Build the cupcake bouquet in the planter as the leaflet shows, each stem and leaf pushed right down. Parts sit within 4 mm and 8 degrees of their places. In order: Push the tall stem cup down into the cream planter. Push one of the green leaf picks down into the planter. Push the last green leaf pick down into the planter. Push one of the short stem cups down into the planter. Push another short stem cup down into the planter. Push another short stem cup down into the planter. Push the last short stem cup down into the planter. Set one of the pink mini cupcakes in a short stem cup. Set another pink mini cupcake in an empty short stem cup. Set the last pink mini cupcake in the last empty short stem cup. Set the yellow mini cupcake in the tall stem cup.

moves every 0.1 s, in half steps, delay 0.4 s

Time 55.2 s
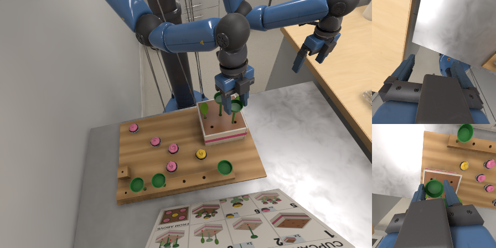C559 R523621335509598482412500453047e457585394 L600640390500600500407500464094e538606435

hold
hold
R499506502
R497514500
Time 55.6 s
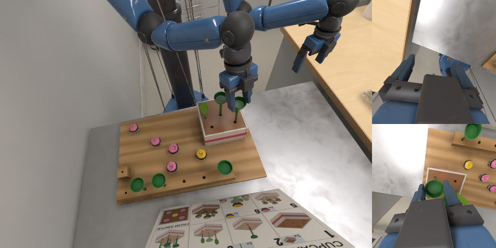C559 R525622337510598482413500451047e459585395 L600640390500600500407500464094e538606435

R497520500
R498526499
R500540500
R499552502
R499546502
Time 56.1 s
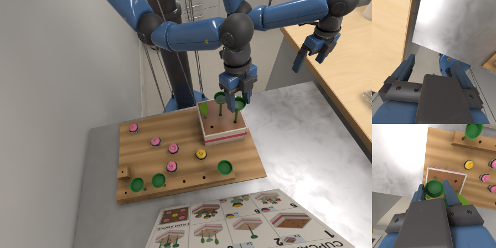C559 R525623337510598482413500451047e458585396 L600640390500600500407500464094e538606435

R500532500
R500516500
hold
hold
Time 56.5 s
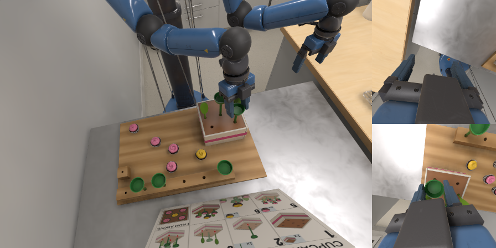C559 R525632337510598482413500452047e457587396 L600640390500600500407500464094e538606435

R500502500500500500510
R500502500500500500508
hold
hold
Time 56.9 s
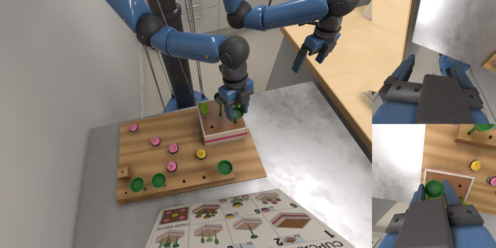C559 R525636337510598481413500451047e457587397 L600640390500600500407500464094e538606435

hold
hold
R499486502
R499462502
R491454492500502500500
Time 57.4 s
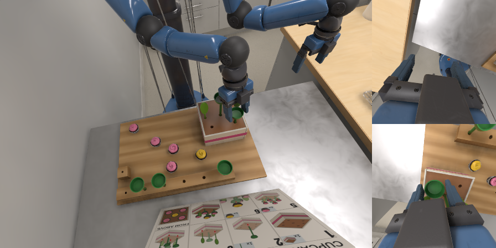C559 R525637337510598481413500451055e457587397 L600640390500600500407500464094e538606435

R474466478500504500500
R450482460500508500504
R427496444500510500500
R415506433500512500500
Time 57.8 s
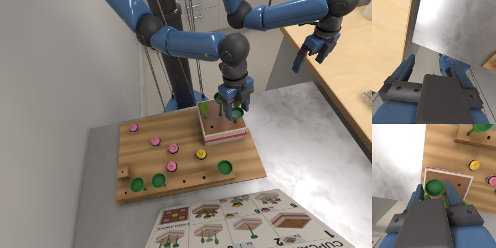C559 R525633337510598481413500452055e457587397 L600640390500600500407500464094e538606435

R412512431500514500500
R413514432500514500500
R415514433500512500500
R415514433500512500500
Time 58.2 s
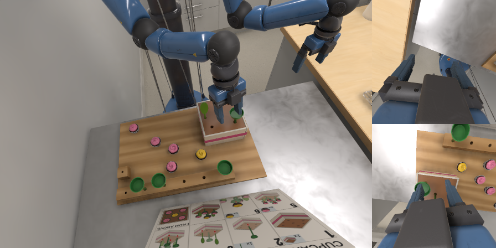C559 R515628329509598481410500456055e452588393 L600640390500600500407500464094e538606435

R414514435500512500500
R414514435500512500500
R413512432499514502500
R413512432499514502500
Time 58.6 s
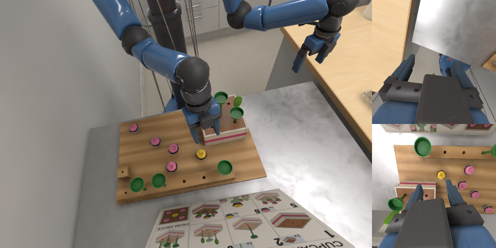C559 R496631314508598480406500465059e444590388 L600640390500600500407500464094e538606435

R415512433500512500500
R423512440500512500500
R436514451499510502500
R459512468499506502500
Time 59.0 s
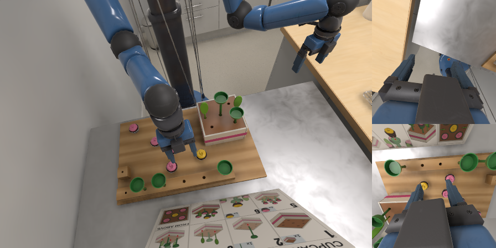C559 R477634299506598480403500475059e437588381 L600640390500600500407500464094e538606435

hold
R498498499
hold
hold
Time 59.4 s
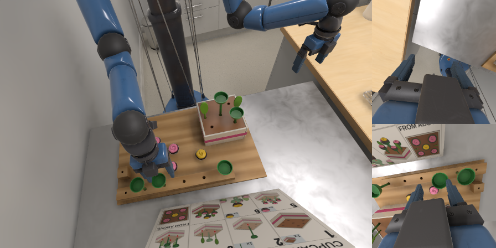C559 R460638286504598480401500483059e431583373 L600640390500600500407500464094e538606435

hold
R499512502
R497522503
R497528503
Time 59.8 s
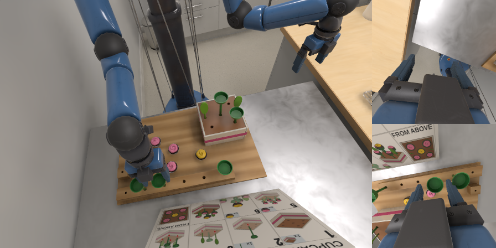C559 R458638284503598479401500484059e430582372 L600640390500600500407500464094e538606435

R499526502
R500522500501500498500
R500514497501500498485
R498506499
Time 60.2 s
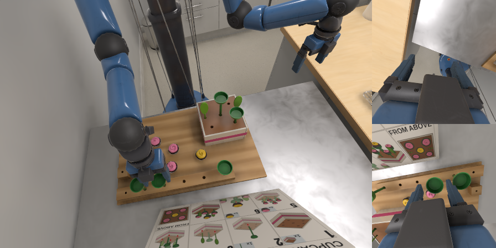C559 R457641284503598480401500484059e430583372 L600640390500600500407500464094e538606435

R500502503
R500500503
hold
hold
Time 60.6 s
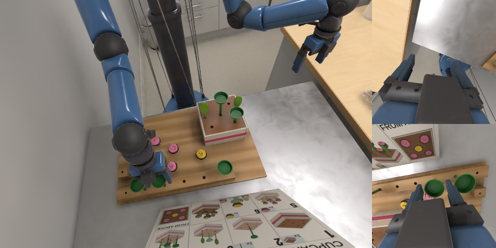C559 R457646284504598480401500484059e430582371 L600640390500600500407500464094e538606435

hold
hold
R500498500
R500484500
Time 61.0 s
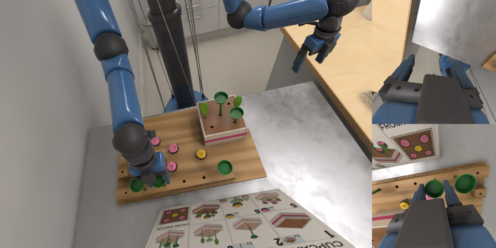C559 R457646284504598480401500484047e430582372 L600640390500600500407500464094e538606435

R500468500
R499450502
R502438504
R514440514500504500500
R527450530500510500500
R544462547500512500500
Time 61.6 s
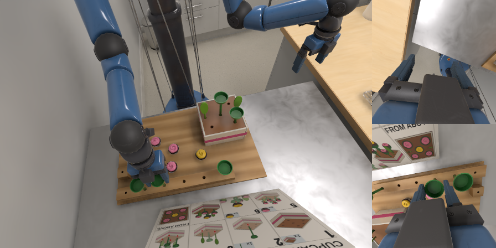C559 R457641284504598480401500484047e429583372 L600640390500600500407500464094e538606435

R556470561502514501500
R563474569502514501500
R564480570500514500500
R564482570500514500500
